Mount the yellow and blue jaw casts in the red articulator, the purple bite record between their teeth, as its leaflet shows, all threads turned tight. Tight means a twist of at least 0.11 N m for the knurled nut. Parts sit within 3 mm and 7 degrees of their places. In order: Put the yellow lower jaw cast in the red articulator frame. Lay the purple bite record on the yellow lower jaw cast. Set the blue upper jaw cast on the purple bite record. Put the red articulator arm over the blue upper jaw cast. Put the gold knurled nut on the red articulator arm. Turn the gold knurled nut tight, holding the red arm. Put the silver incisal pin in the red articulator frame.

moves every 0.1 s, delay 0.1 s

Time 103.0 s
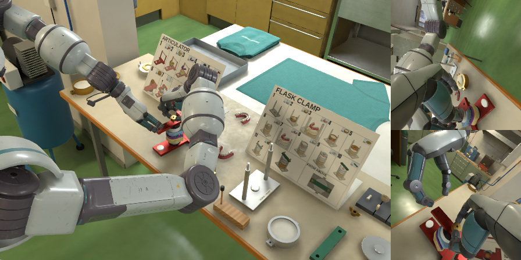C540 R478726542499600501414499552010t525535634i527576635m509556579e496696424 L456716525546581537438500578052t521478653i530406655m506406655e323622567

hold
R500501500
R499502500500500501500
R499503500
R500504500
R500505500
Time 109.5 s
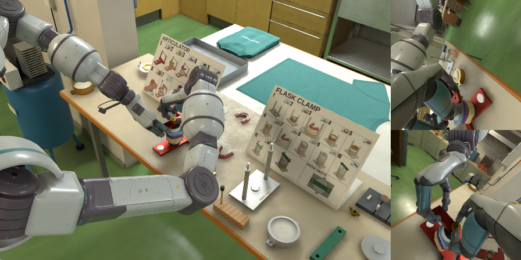C540 R477728542498600501414498552014t524534633i527579635m508556588e495698424 L463728530546581537438500578027t521467653i530420655m506420654e330630569

Rt487503500i513496500
Rt488505500i510494500
Rt494505500i504494500
Rt501507500i499493499
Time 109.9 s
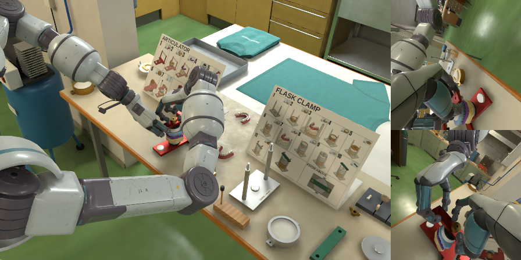C540 R477728542498600501414498552008t510537633i541575635m508556588e495698424 L463728530546581537438500578027t521467653i530420655m506420654e330630569

Rt505508499i496493498
Rt506506499i496494498
Rt505503499
Rt505502499i496496498
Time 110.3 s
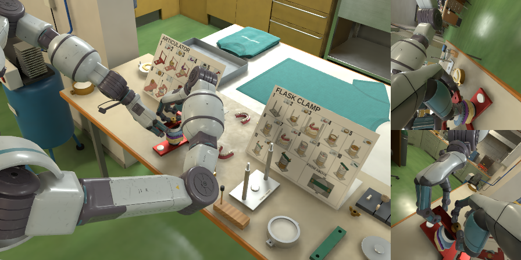C540 R477728542498600501414498552002t512541634i539571635m508556588e495698424 L463728530546581537438500578027t521467653i530420655m506420654e330630569

Rt506502499i495497498
Rt507502499i494498498
Rt508502498i494498498
Rt509503498i494497498
